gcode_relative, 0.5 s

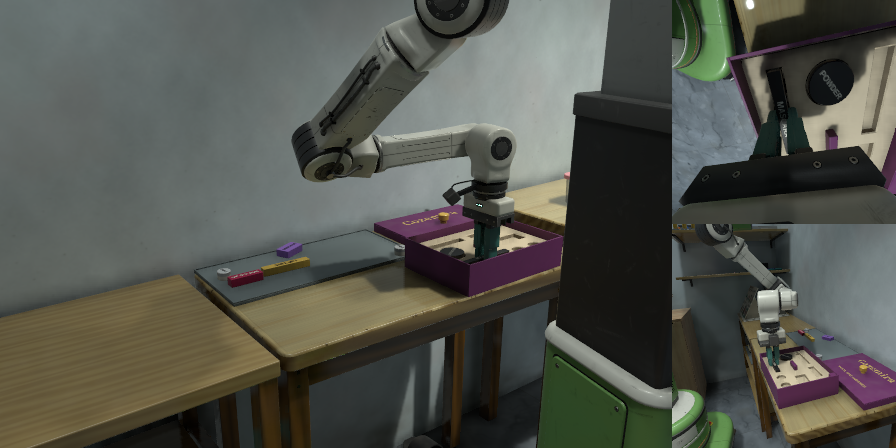R 511 -189 61, -1 0 -100, 98 22 -1, 14. Base. Camera -523 523 535, 89 -33 -31, -36 -93 -2

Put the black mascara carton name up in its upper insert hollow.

G91 G1 X0.2 Y0.1 Z-0.8 A0.0 B0.3 C0.0 S30.0
